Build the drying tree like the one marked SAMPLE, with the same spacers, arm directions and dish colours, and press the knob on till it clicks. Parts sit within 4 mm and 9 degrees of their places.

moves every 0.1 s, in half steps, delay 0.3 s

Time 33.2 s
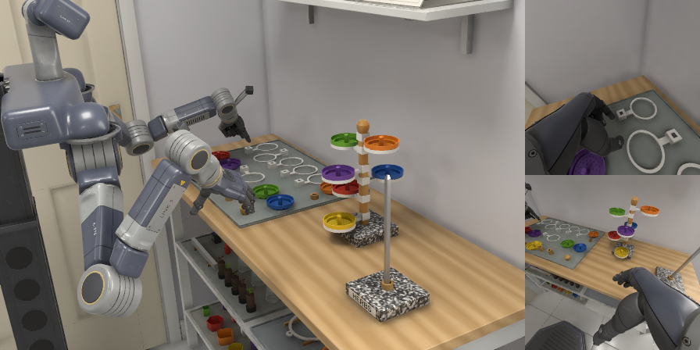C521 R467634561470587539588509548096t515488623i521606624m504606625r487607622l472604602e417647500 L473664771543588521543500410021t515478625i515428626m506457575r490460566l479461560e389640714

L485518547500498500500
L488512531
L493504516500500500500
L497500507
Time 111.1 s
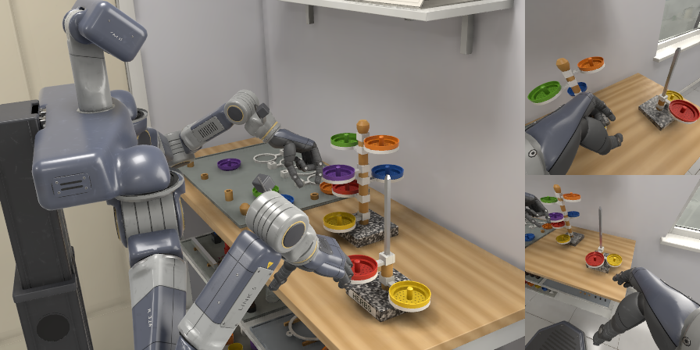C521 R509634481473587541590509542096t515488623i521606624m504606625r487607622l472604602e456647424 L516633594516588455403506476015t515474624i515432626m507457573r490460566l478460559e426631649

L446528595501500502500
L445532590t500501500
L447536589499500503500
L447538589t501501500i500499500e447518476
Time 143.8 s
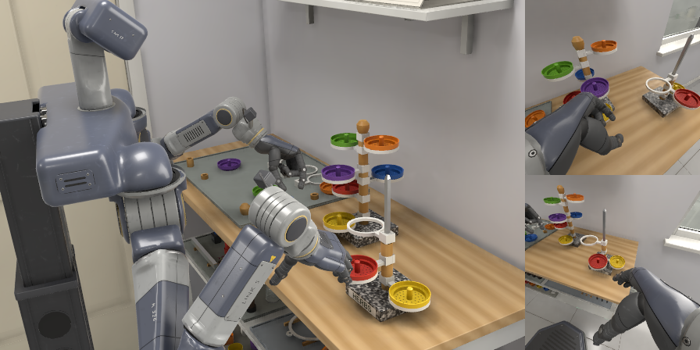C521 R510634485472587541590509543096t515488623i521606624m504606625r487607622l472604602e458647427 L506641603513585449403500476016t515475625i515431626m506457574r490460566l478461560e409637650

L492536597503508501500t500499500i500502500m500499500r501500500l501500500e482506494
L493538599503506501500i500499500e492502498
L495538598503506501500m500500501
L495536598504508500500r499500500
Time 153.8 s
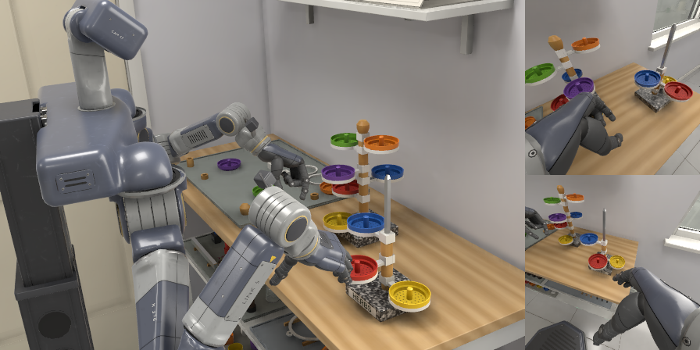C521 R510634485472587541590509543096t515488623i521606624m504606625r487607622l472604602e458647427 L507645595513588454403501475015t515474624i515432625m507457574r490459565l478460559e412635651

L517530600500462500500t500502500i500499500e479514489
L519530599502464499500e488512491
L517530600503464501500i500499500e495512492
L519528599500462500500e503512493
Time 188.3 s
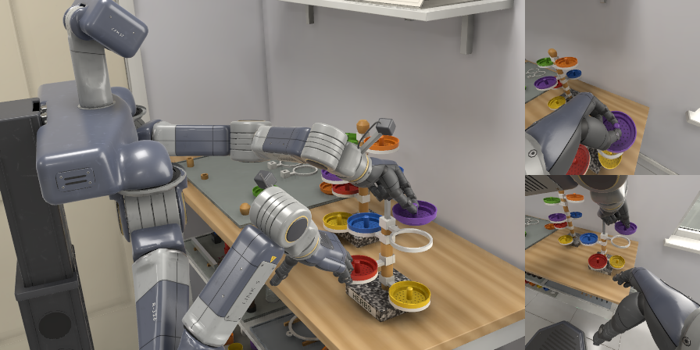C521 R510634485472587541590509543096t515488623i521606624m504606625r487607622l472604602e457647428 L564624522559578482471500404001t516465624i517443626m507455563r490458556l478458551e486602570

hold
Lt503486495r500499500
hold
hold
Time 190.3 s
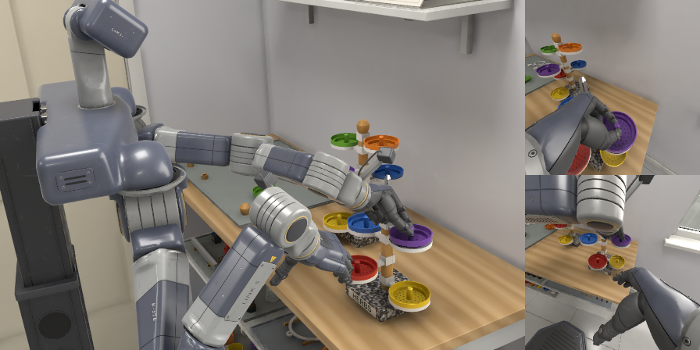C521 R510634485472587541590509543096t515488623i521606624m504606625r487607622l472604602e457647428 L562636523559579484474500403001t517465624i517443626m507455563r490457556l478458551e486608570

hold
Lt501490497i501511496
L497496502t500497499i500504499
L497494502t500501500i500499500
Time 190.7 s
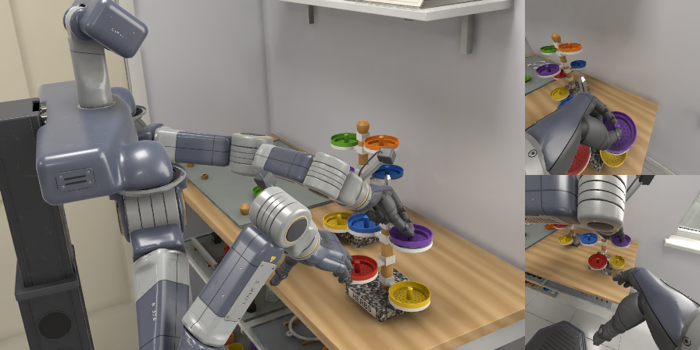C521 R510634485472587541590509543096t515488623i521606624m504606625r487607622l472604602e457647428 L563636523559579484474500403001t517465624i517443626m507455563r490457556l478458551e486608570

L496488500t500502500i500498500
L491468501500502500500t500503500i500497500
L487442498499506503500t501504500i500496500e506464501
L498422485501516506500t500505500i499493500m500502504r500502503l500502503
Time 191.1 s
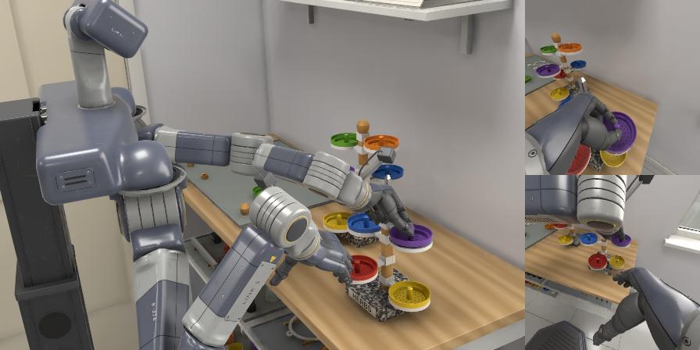C521 R510634485472587541590509543096t515488623i521606624m504606625r487607622l472604602e457647428 L563635523559579484474500403003t516466624i517442626m507455563r490457556l478458551e486608570

L510414468502526511500t499503500m500503505r500503504l500501503
L519414458501532513500i499497499m500501505r500502506l501502505
L520418464503534512500m500500503l500501503
L511422495505534511500m500500502r500500502
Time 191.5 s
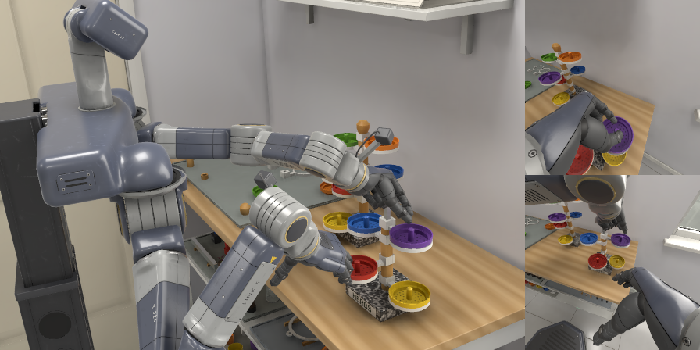C521 R510634485472587541590509543096t515488623i521606624m504606625r487607622l472604602e458647427 L562622520555581480466500406010t517471624i516436626m507456565r490458558l478459552e486598569

L499430533505530511500t499501500i499499500m500500502r500500502l500500502
L487456574503518508500m500500502r500500502e514484576
L475482600502506503500m500500502r500500502e514504606
L467500610t500501500m499500502r500500502l501500502
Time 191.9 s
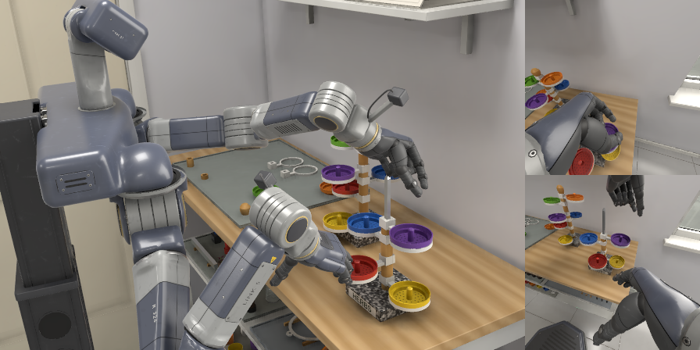C521 R510634485472587541590509543096t515488623i521606624m504606625r487607622l472604602e458647427 L565605515540587470444498417011t516472624i516434625m507457569r490460562l478460556e485589568

L465504607501496502500i500499500m499500502r500500502
L465506607501494502500t500501500m500500502
L465508607500494500500t500501500i500499500m500500502l500501501e484520599
L466508608500494500500t500501500m500499502
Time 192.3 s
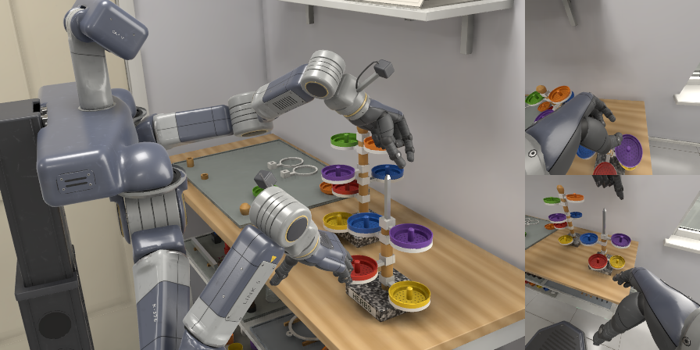C521 R510634486472587541590509543096t515488623i521606624m504606625r487607622l472604602e458647427 L560601536536588470440497420013t515473624i515433625m506457571r490460565l479460558e487591591

L466508608503494501500t500501500
L466506608503494501500t500501500
L468506607501494502500t500501500i500499500e462520580
L467506605501496502500t500501500e457518579
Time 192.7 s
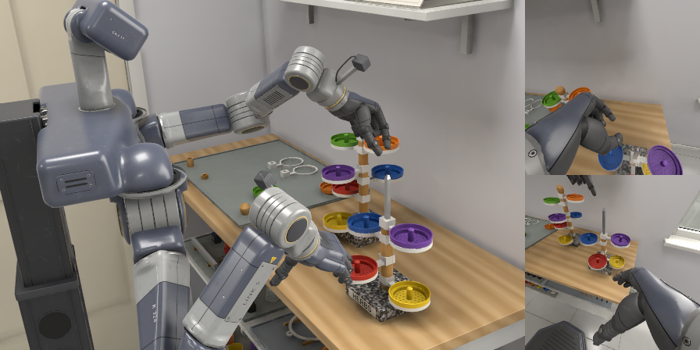C521 R510634485472587541590509543096t515488623i521606624m504606625r487607622l472604602e458647427 L553603559538588472443498418014t515474624i515432625m506457574r490460566l479461560e482596612

L467506605501496502500t500502500e450520576
L466506608501494502500t500501500e450520567
L466506608500494500500t500501500i500499500e446522562
L468506607502494499500e441522560
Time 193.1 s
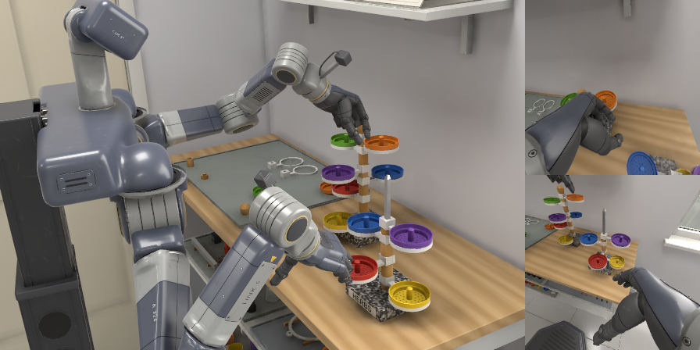C521 R510634485472587541590509543096t515488623i521606624m504606625r487607622l472604602e458647427 L547604583538589474446498416016t515475624i515431625m506456574r490460566l479461560e473601629

L467506605t500501500e438520555
L467504605501496502500
L467506605501494502500t500502500i500499500
L468506607502494499500
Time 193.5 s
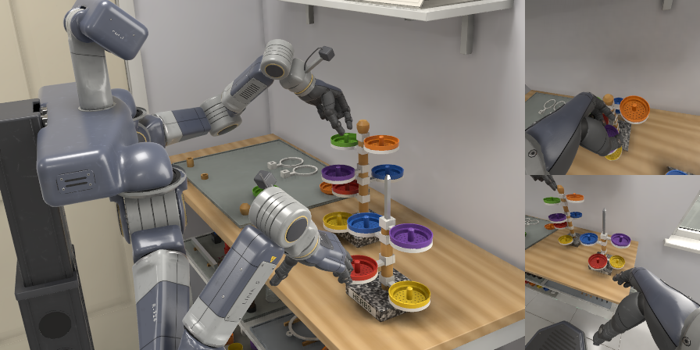C521 R510634485472587541590509543096t515488623i521606624m504606625r487607622l472604602e458647427 L540606606539589476450499413018t515476624i515430625m506456574r490460566l479461560e460606643

L468506607502494499500i500499500e437520532
L467506605501494502500e436514530
L466510604501494502500i500499500e444514523
L466522601502492499500e445524518
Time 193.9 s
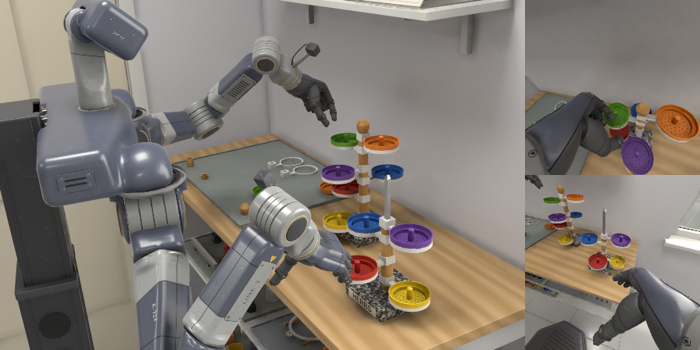C521 R510634485472587541590509543096t515488623i521606624m504606625r487607622l472604602e458647427 L533608630540589478453500412020t515477624i515429625m506456574r490460566l479461560e446611651

L466536594502488499500t501501500e446532512
L466560578500484500500t500501500e447548505
L467582556500482500500e453558496
L471596530501478497500e459568488
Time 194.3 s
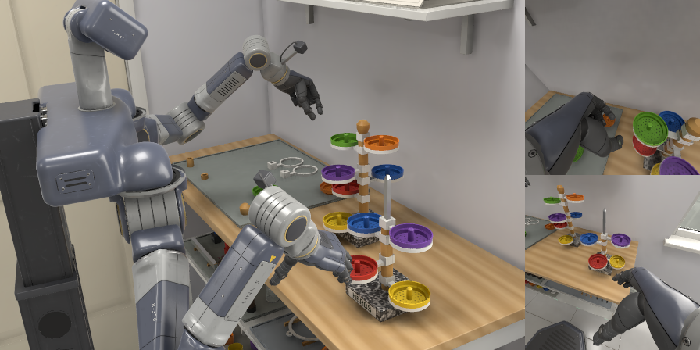C521 R510634485472587541590509543096t515488623i521606624m504606625r487607622l472604602e458647427 L526611652541589481458500409020t515478624i515428625m506456574r490460566l479461560e433616655

L476604508501478497500e467568481
L481608493499478498500e474568474
L483606487499478498500e478568469
L484604486502478499500e479564466
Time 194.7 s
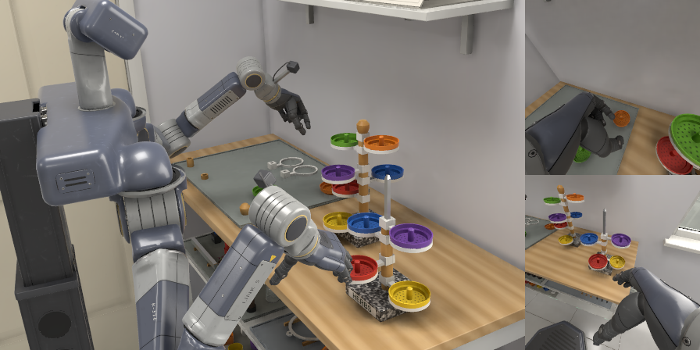C521 R510634486472587541590509543096t515488623i521606624m504606625r487607622l472604602e458647427 L520630663544589487472500404021t515478624i515428625m506456574r490460566l479461560e424630653

L484596489502480499500e481556465
L486574490499484498500e487542471
L490550492499490498500
L495524496500496500500
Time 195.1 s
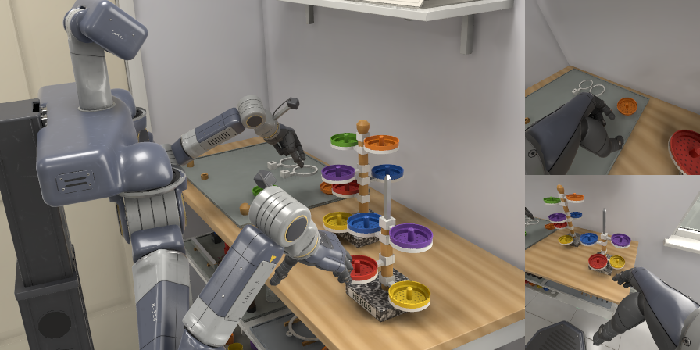C521 R510634485472587541590509543096t515488623i521606624m504606625r487607622l472604602e458647427 L517653661546588495488500401021t515478624i515428625m506456574r490460566l479461560e419644645

hold
L497500499
hold
hold
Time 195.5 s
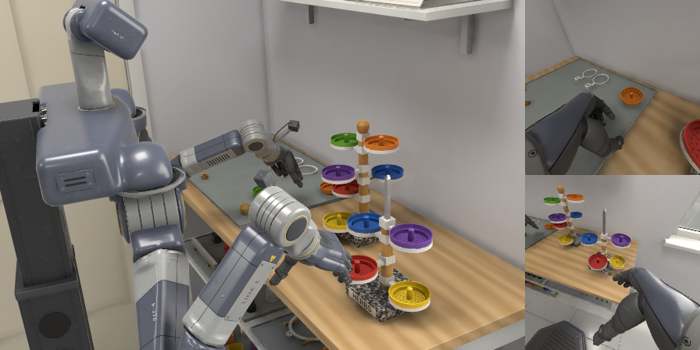C521 R510634485472587541590509543096t515488623i521606624m504606625r487607622l472604602e458647427 L516663660547588497494500400021t515478624i515428625m506456574r490460566l479461560e417648643

hold
L500498500
L500500500
L499500498
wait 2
B500503503
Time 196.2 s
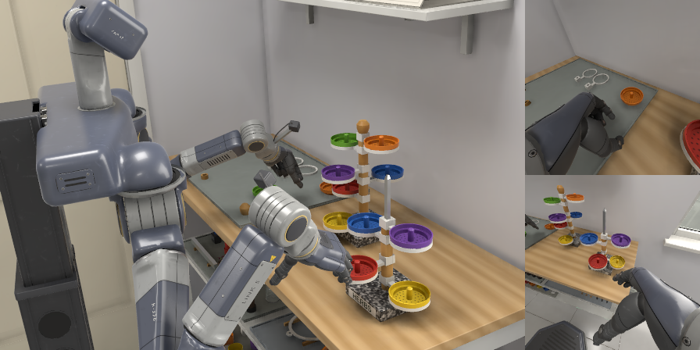C521 R510634485472587541590509543096t515488623i521606624m504606625r487607622l472604602e458647427 L516663660547588497494500400021t515478624i515428625m506456574r490460566l479461560e417648642

B498513510
B496526521
B494539532
B492550541
B491557546
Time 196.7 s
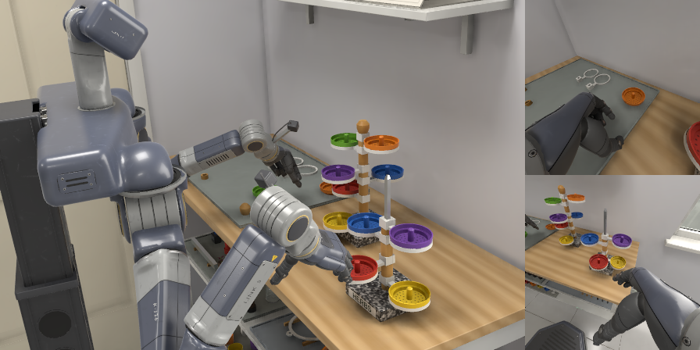C521 R510635489471587541589509545096t515488623i521606624m504606625r487607622l472604602e458647434 L512662664547588499496501400021t515478624i515428625m506456574r490460566l479461560e411648647

B490560549
B490559550
B490556547
B491550542
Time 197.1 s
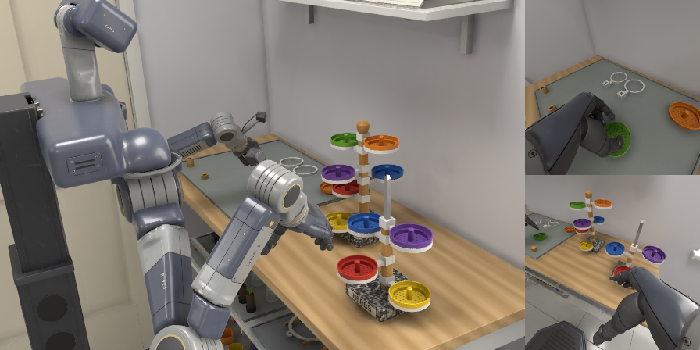C521 R502634524467587536582509556096t515488623i521606624m504606625r487607622l472604602e459647462 L482663697547588504509500400021t515478624i515428625m506456574r490460566l479461560e383648667

B493541534
B496529524
B498515513
L507496493501498502500
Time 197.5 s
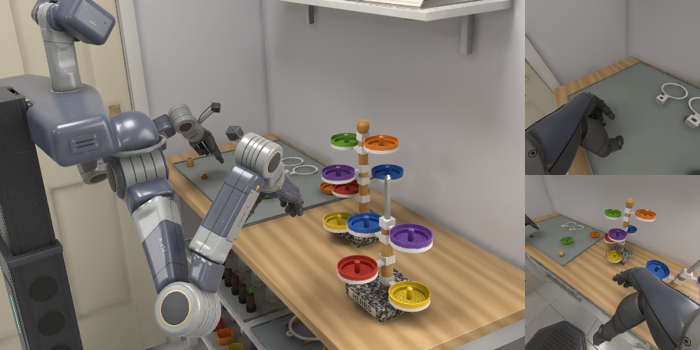C521 R489634557462587531574509567096t515488623i521606624m504606625r487607622l472604602e456647488 L446663726546588510522500402021t515478624i515428625m506456574r490460566l479461560e354648682

hold
hold
L494500501
hold
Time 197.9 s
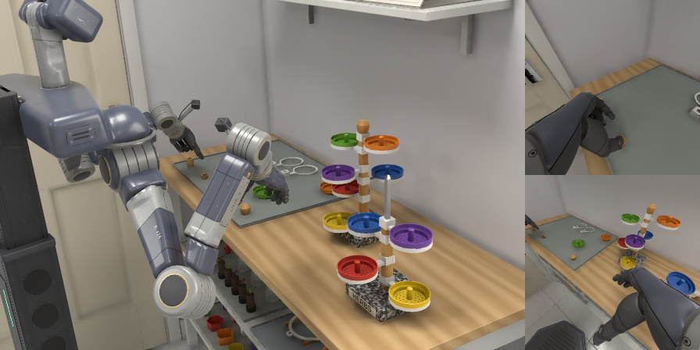C521 R486634564461587530572509569096t515488623i521606624m504606625r487607622l472604602e455647493 L437663732546588512526500403021t515478624i515428625m506456574r490460566l479461560e350648685

hold
hold
hold
hold
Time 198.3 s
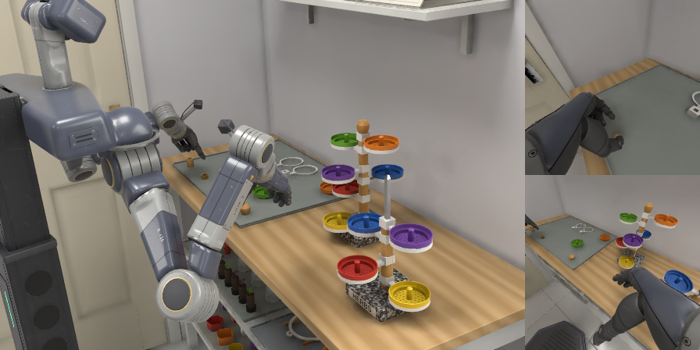C521 R486634564461587530572509569096t515488623i521606624m504606625r487607622l472604602e455647492 L437663732545588512526500403021t515478624i515428625m506456574r490460566l479461560e350648684

hold
L482502521
L465504545
L451508566e467494497
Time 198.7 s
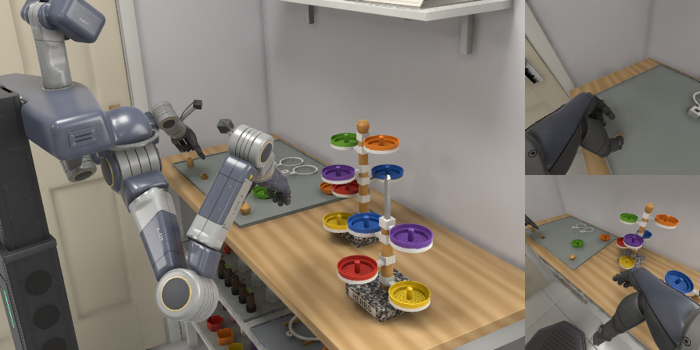C521 R487634564461587530572509569096t515488623i521606624m504606625r487607622l472604602e455647493 L438663732545588512526500403021t515478624i515428625m506456574r490460566l479461560e350648685

L443508578e463490497
L437510584e467490497
L439514580e473490498
L451516561
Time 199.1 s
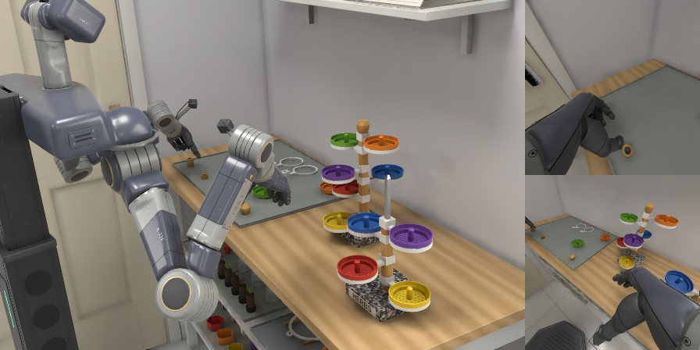C521 R486634564461587530572509569096t515488623i521606624m504606625r487607622l472604602e455647493 L430664742545588512526500403021t515478624i515428625m506456574r490460566l479461560e343647684

L467516542
L482510521
L493504507
hold
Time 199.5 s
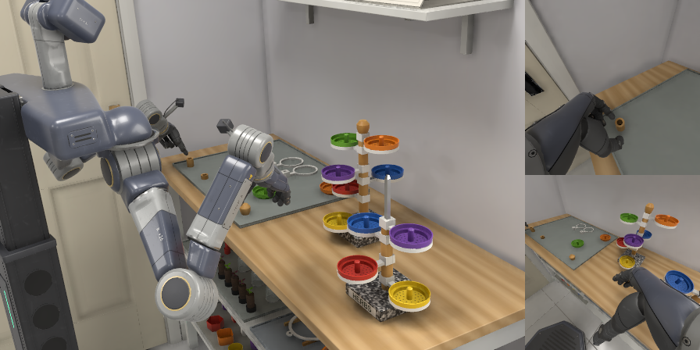C521 R486634564461587530572509569096t515488623i521606624m504606625r487607622l472604602e455647493 L419668758545588512526500403021t515478624i515428625m506456574r490460566l479461560e339646683

hold
hold
hold
L509514504
L519528507
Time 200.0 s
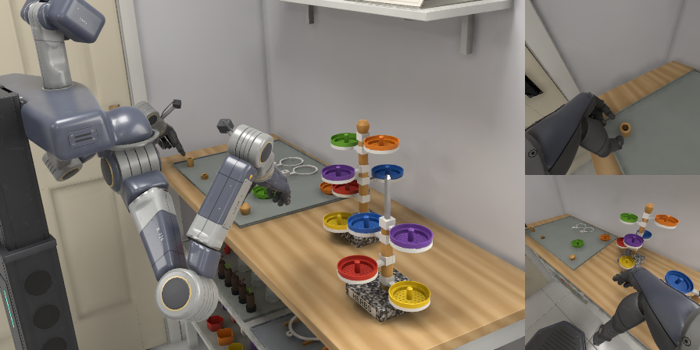C521 R486634564461587530572509569096t515488623i521606624m504606625r487607622l472604602e455647493 L417669760545588512526500403021t515478624i515428625m506456574r490460566l479461560e339646683

L521536508500502500500
L517536508t500496500i499504500
L510532505t500495500i499505500e510504501
L506526501i500505500e504502500
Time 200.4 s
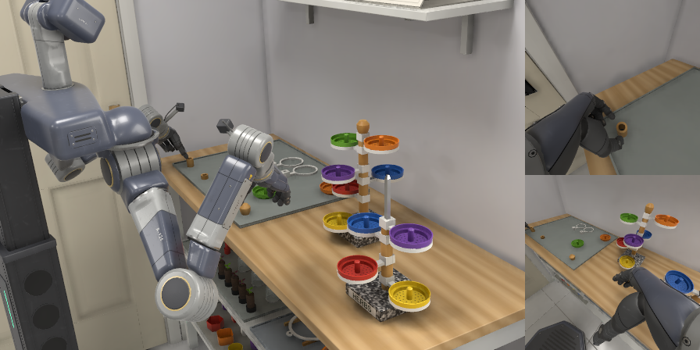C521 R486634564461587530572509569096t515488623i521606624m504606625r487607622l472604602e455647493 L421674761545588512525500403021t515478624i515428625m506456574r490460566l479461560e342647683

L500514500t500496500i500506500
L499506498t500497500i500506500
Lt500497500i500506500
Lt500499500i500503499
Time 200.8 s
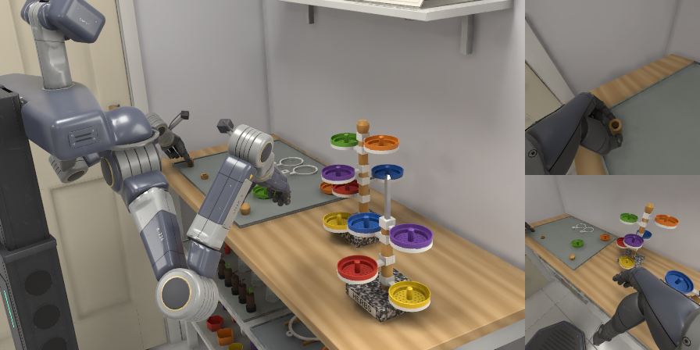C521 R486634564461587530572509569096t515488623i521606624m504606625r487607622l472604602e455647493 L422680762545588512525500403013t515473624i515434626m506456574r490460566l479461560e343648683

Lt500495499i501506498m500500498r500500497l500499498
L499496498m500500497l501500497
L499472498t501493498i501507498m500500497r500500497l501500497
L504444495m500500497r500500497l501500497
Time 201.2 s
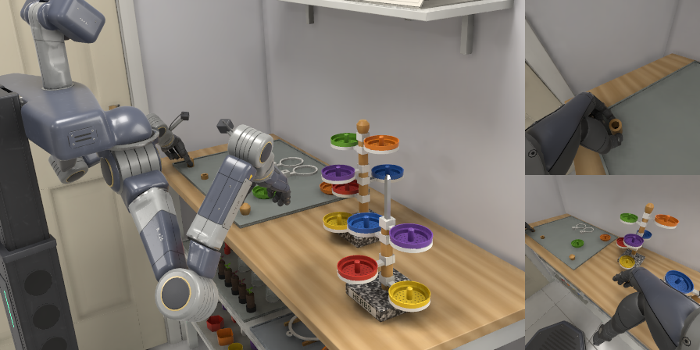C521 R486634564461587530572509569096t515488623i521606624m504606625r487607622l472604602e455647493 L422680762545588512525500403012t515473624i515437626m506456574r490460566l479461559e343648683

L525432475i501506499m500500497r500500497
L549432453500498500500m500500497l500499498e522478524
L565444438e534480524
L574454430500498500500t500494499m500500497r500499499l500499499e546484521
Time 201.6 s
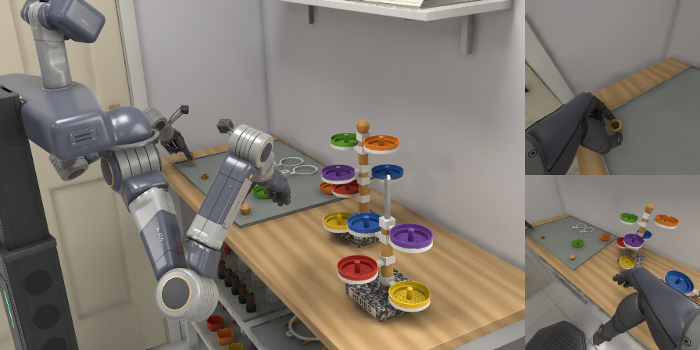C521 R486634564461587530572509569096t515488623i521606624m504606625r487607622l472604602e455647493 L425671760545588512525500403011t515472624i515437625m506456570r490460561l479461555e344645685

L577460426e555486520
L575460427e559484520
L572460427500502500500r499499499e563482518
L571456425500504500500e563478515
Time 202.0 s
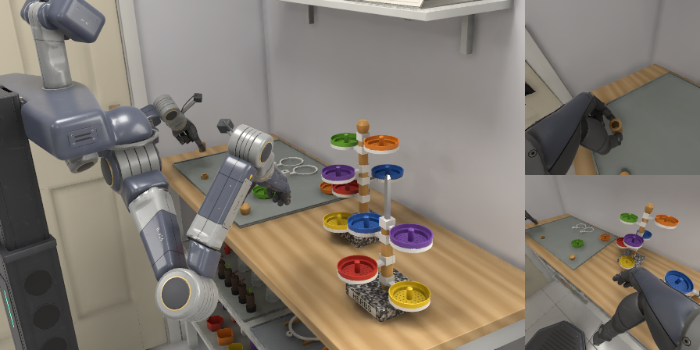C521 R486634564461587530572509569096t515488623i521606624m504606625r487607622l472604602e455647493 L440660746545588513527500404011t515472624i515437626m506456566r491459560l479460554e353642690

L566456421500508500500e560476512
L561454420500514500500e556474510
L555452419500518500500e552474508
L553448418500522500500e551474506
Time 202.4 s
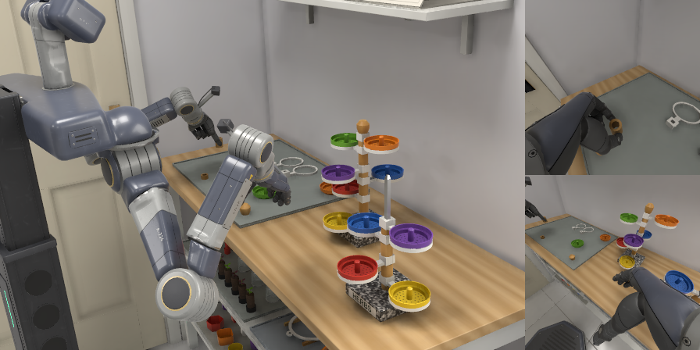C521 R486634564461587530572509569096t515488623i521606624m504606625r487607622l472604602e455647493 L456651730546588512524500403011t515472624i515437626m506456566r490459559l479459554e367637693

L547446417500526500500e545474505
L543444414500530500500e543472504
L542444415500532500500e543470501
L542444415497534499500e547466499
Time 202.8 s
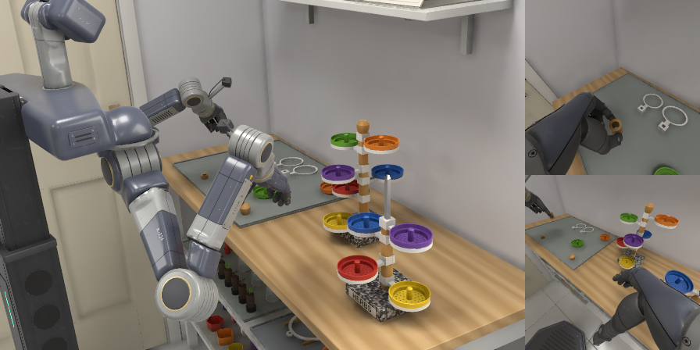C521 R486634564461587530572509569096t515488623i521606624m504606625r487607622l472604602e455647493 L468640711547588504508501400011t515472624i515437626m506456566r490459559l479459554e377631695

L542444415497534499500e546466498
L540444416500534500500e548466494
L540444416500534500500e550466490
L542444415500534500500e553464486
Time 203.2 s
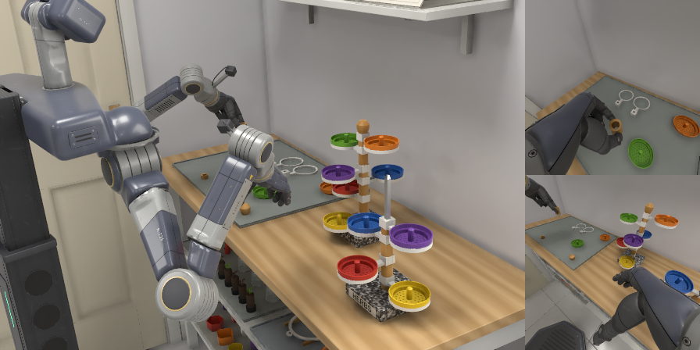C521 R486634564461587530572509569096t515488623i521606624m504606625r487607622l472604602e455647493 L478628692546588492483500401011t515472624i515437626m506456566r490459559l479459554e387624695

L542442415499534498500e553460483
L542444415499534498500e553460479
L542444415499534498500e554460473
L543444417500534500500e554462469
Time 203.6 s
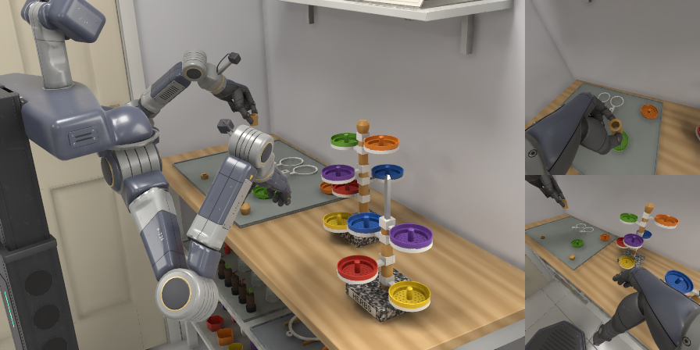C521 R487634564461587530572509569096t515488623i521606624m504606625r487607622l472604602e455647493 L487616673542589481459500409011t515472624i515437626m506456566r490459559l479459554e399616692

L541446418500534500500e552462466
L538450425499532498500e544460468
L530460442499524498500
L518472461499516498500
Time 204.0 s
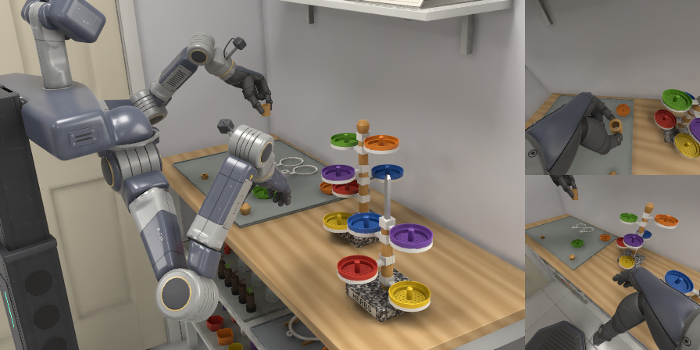C521 R487634564461587530572509569096t515488623i521606624m504606625r487607622l472604602e455647493 L497604654536589471437500422011t515472624i515437626m506456566r490459559l479459554e411607685

L506486480
hold
L495498503
hold
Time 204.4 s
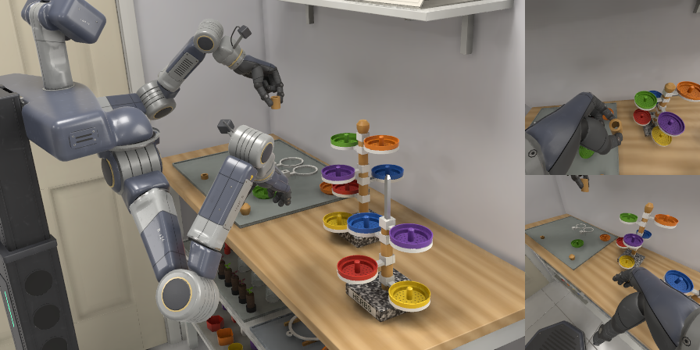C521 R487634564461587530572509569096t515488623i521606624m504606625r487607622l472604602e455647492 L502598644532588466427500431011t515472624i515437626m506456566r490459559l479459554e416602681

hold
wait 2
L497500502
Lt502494499
hold
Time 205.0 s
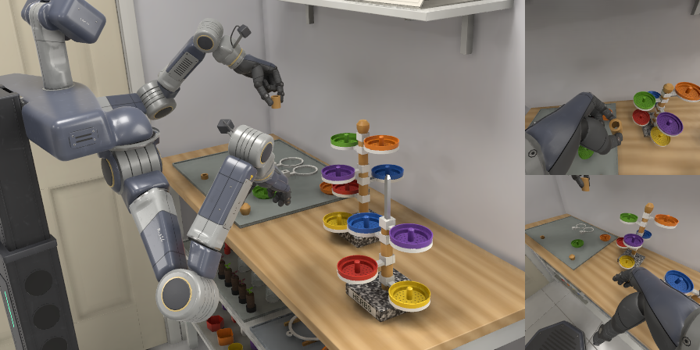C521 R487634564461587530572509569096t515488623i521606624m504606625r487607622l472604602e455647492 L502598645532588466427500431011t515472624i515437626m506456566r490459559l479459554e416602681

L496498500
hold
B500497498
B501489491
B503477481
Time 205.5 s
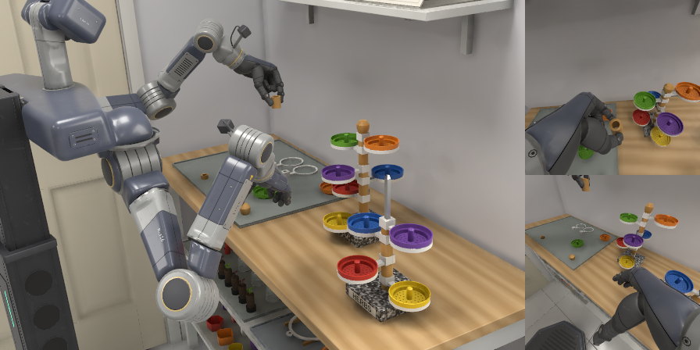C521 R487634564461587530572509569096t515488623i521606624m504606625r487607622l472604602e455647492 L502598645532588466427500431011t516472624i515437626m506456566r490459559l479459554e416602681

Lt499493499 B505465471
B505455463
B505448457
B505444454
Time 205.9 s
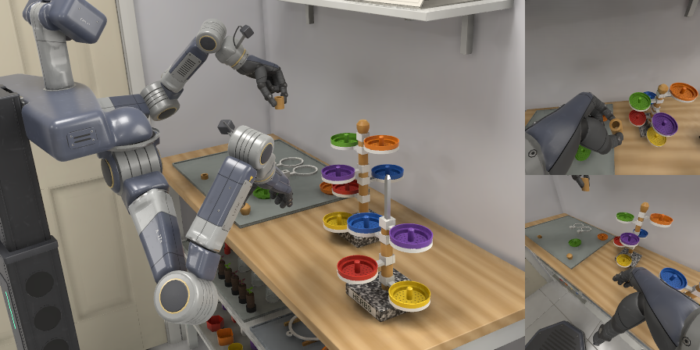C521 R489634556462587531574509566096t515488623i521606624m504606625r487607622l472604602e457647482 L507598637531588464425500434011t516472624i515437626m506456566r490459559l479459554e428602672

B506442453
B505444453
B505448456
B504455462
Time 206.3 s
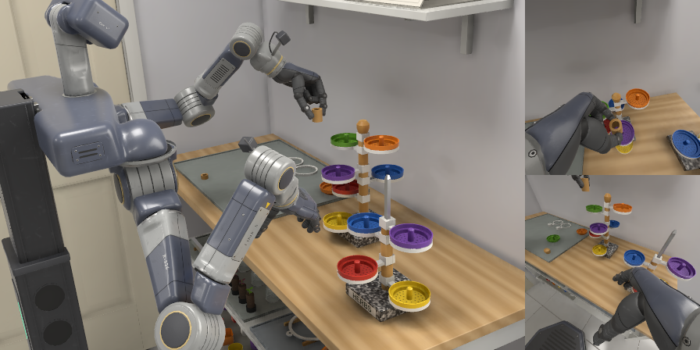C521 R503634523466587536582509556096t515488623i521606624m504606625r487607622l472604602e460647454 L531598600526588461417500445011t515472625i515437626m506456566r490459559l479459554e456602646

B504464470
B503475479
B502486489
hold
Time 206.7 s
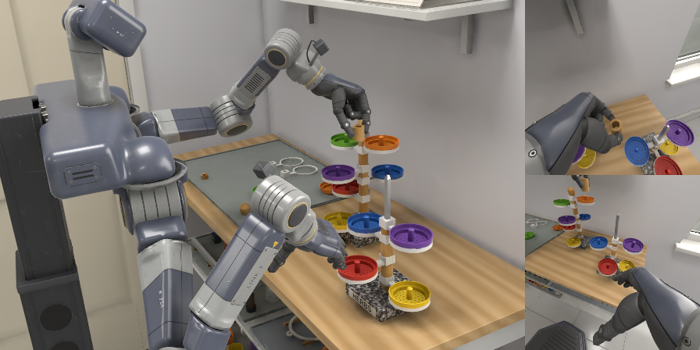C521 R510634491471587540589509545096t515488623i521606624m504606625r487607622l472604602e458647430 L548598564521588458410500455011t515472625i515437626m506456566r490459559l479459554e478602622

hold
hold
hold
hold
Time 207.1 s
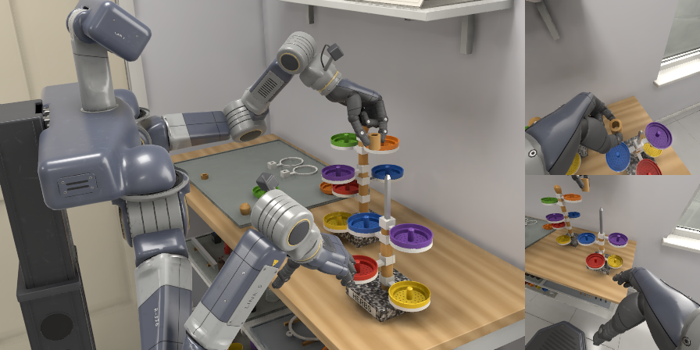C521 R511634484472587541590508543096t515488623i521606624m504606625r487607622l472604602e458647426 L551598556520588457409500458011t515472625i515437626m506456566r490459559l479459554e481602618

hold
hold
hold
hold
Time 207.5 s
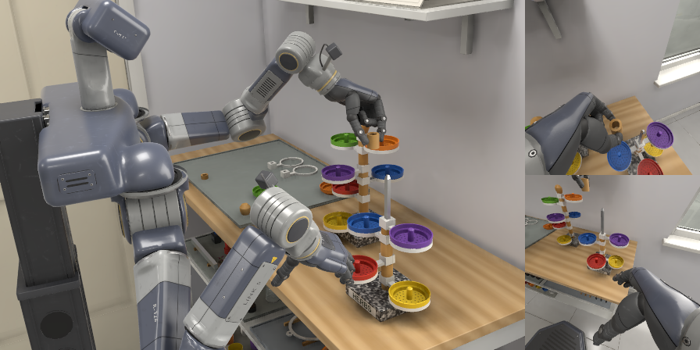C521 R511634484472587541590509543096t515488623i521606624m504606625r487607622l472604602e458647426 L551598556520588457409500458011t515472625i515437626m506456566r490459559l479459554e481602617

hold
L503506482
L509514461
L514520447
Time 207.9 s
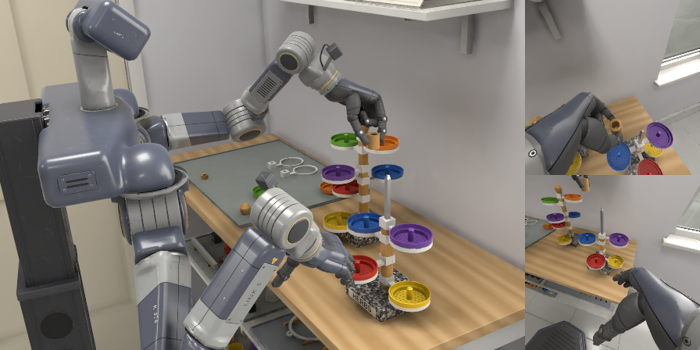C521 R511634484472587541590509543096t515488623i521606624m504606625r487607622l472604602e458647426 L551598556520588457409500458011t515472625i515437626m506456566r490459559l479459554e481602617

L515522444
L512518455
L507512470
L502506485
